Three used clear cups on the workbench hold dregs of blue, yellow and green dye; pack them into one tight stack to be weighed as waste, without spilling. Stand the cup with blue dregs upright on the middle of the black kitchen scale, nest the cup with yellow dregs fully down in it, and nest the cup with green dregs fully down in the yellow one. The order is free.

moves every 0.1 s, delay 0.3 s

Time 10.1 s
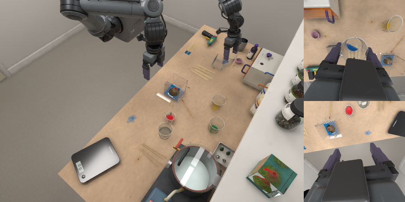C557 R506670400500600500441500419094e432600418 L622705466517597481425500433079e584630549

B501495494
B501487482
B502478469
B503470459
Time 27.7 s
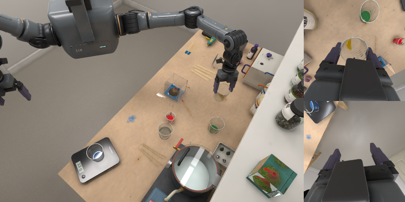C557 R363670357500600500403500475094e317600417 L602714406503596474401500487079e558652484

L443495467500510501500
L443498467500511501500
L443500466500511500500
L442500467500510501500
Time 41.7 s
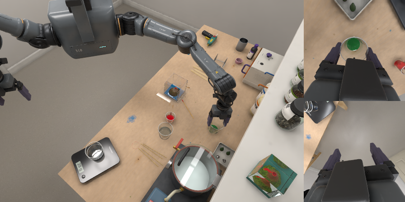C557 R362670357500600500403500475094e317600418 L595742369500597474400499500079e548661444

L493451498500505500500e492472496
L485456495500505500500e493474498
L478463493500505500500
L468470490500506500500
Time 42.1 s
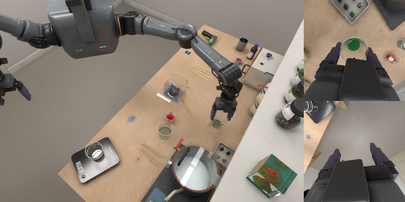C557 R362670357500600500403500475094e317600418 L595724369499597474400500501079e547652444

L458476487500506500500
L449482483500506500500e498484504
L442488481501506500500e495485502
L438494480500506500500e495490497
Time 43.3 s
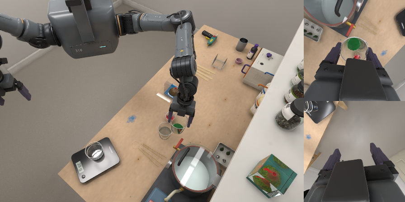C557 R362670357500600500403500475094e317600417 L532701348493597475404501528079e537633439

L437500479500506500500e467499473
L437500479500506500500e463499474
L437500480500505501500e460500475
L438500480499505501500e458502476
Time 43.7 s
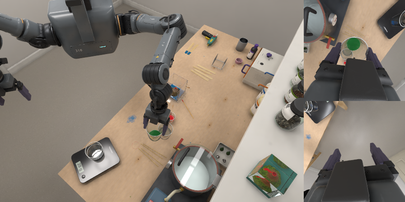C557 R362670357500600500403500475094e317600417 L504701339491597476407500538079e526632428

L442500480499504500500e455503479
L450500483500503500500
L460500487500503500500
L473500491
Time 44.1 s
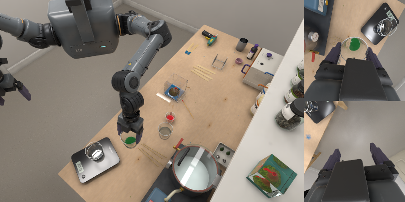C557 R362670357500600500403500475094e317600417 L476701329488597477411500546079e508632416

L483500494
L492500497
L497500499
hold
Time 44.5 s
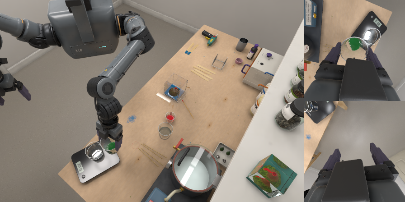C557 R362670357500600500403500475094e317600418 L458701323487597478413500549079e491633410

hold
hold
hold
hold
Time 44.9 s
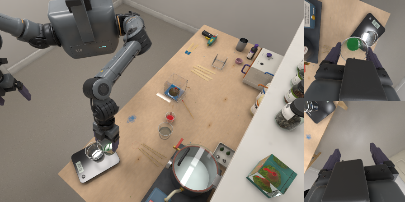C557 R363670357500600500403500475094e317600418 L456701322487597477413500549079e489634409

L491500501
L482501502
L473503503
L468504504
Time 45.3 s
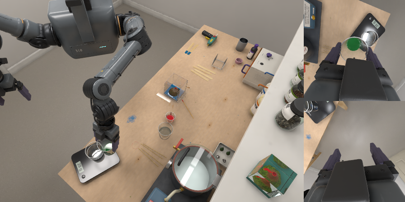C557 R362670357500600500403500475094e317600418 L456701322487597477413500549079e489634409

L467505504
L471506503
L479508502
L486510502
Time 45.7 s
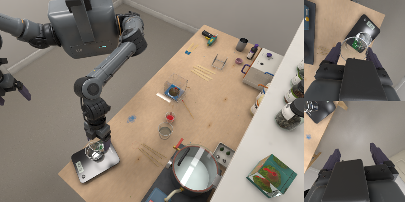C557 R362670357500600500403500475094e317600418 L445702323487597477413500549079e483635408

L493515501
L497519500e503506498
L500521500
L500521500
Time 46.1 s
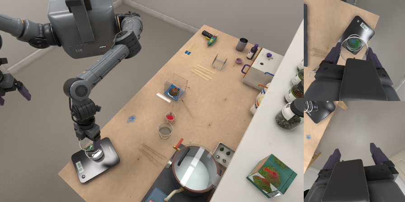C557 R362670357500600500403500475094e317600418 L435706324488597477413500549079e478637407

L501517500
L500510500
L500506500
L500505500
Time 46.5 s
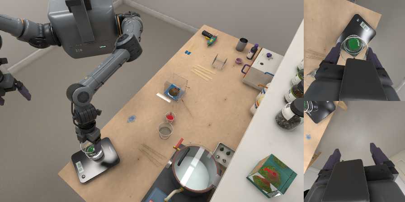C557 R362670357500600500403500475094e317600417 L434715325487597477413500549079e479641406

L500504500
L500504500
L500504500
L500504500
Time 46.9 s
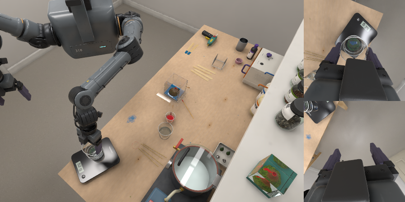C557 R362670357500600500403500475094e317600417 L435718325487597477413500549079e480643405

L500504500
L500504500
L500504500
L500504500
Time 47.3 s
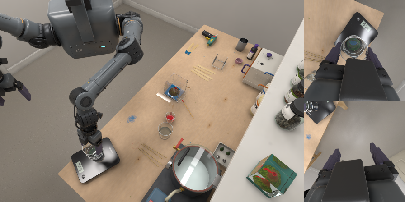C557 R362670357500600500403500475094e317600417 L434720325487597477413500549079e480644405

L500504500
L500504500
hold
L500501500500500500515
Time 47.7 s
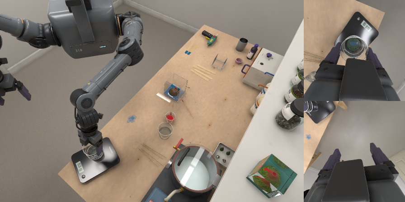C557 R362670357500600500403500475094e317600417 L435722325487597477413500549079e480645404

hold
hold
hold
hold
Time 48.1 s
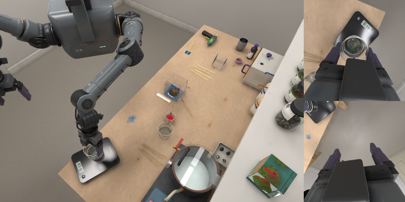C557 R362670357500600500403500475094e317600417 L435723325487597477413500549079e480645404

hold
hold
hold
hold
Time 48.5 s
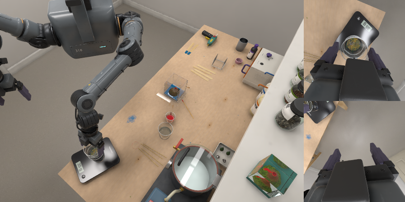C557 R362670357500600500403500475094e317600417 L435723325487597477413500549094e480645404

hold
hold
hold
hold
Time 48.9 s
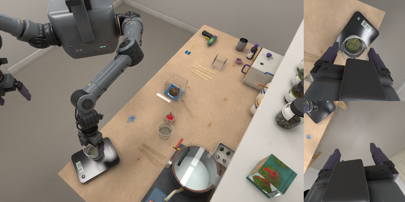C557 R362670357500600500403500475094e317600417 L435723325487597477413500549094e480645404

hold
hold
hold
hold
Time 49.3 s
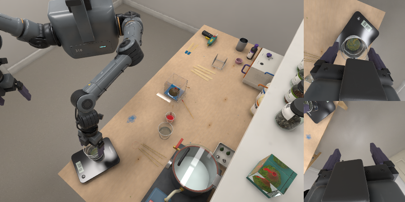C557 R362670357500600500403500475094e317600417 L435723325487597477413500549094e480645404

hold
hold
hold
hold
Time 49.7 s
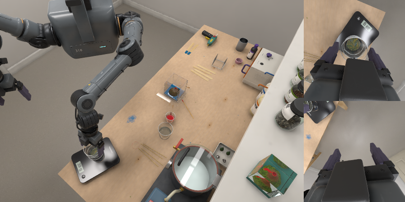C557 R362670357500600500403500475094e317600417 L435723325487597477413500549094e480645404

hold
hold
L500489500
L500477500
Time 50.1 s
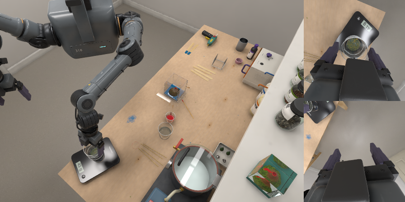C557 R362670357500600500403500475094e317600417 L435723325487597477413500549094e480645404

L500466501
L501461503
L502462509
L504467516e513476510
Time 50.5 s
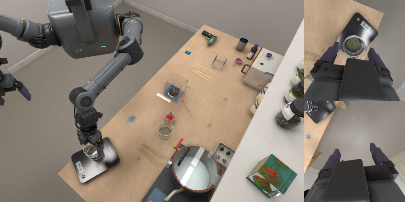C557 R362670357500600500403500475094e317600417 L435718324487597477413500549094e480643405

L506474524e523477512
L508480529e529479514
L508488529e527482514
L506494524e522488511
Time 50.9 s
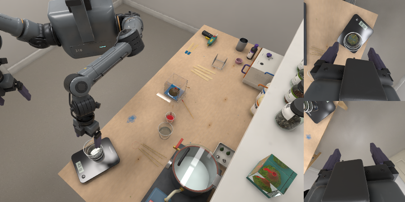C557 R362670357500600500403500475094e317600417 L435702328487597477413500549094e482633408

L503498514e512495506
hold
hold
hold
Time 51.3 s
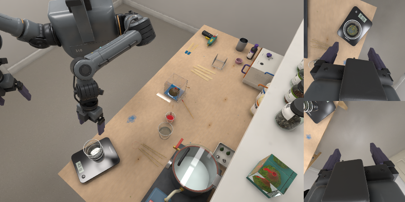C557 R363670357500600500403500475094e317600418 L438696339488596477413501549094e494626414

hold
hold
hold
hold
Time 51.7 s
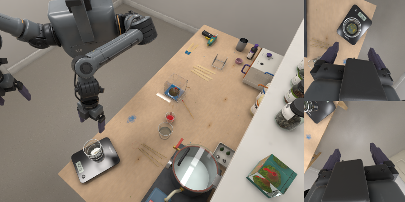C557 R362670357500600500403500475094e317600418 L439696342487597477413500549094e495625415

hold
hold
hold
hold
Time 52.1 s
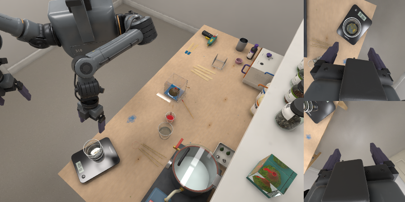C557 R362670357500600500403500475094e317600418 L439696342487597477413500549094e495625415

hold
hold
hold
hold
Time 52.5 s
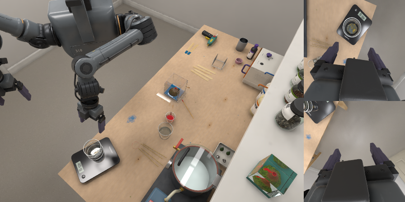C557 R362670357500600500403500475094e317600418 L439696342487597477413500549094e495625415

hold
hold
hold
hold
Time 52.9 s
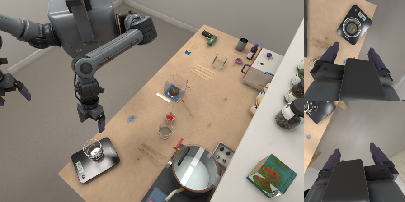C557 R362670357500600500403500475094e317600418 L439696342487597477413500549094e495625415

done
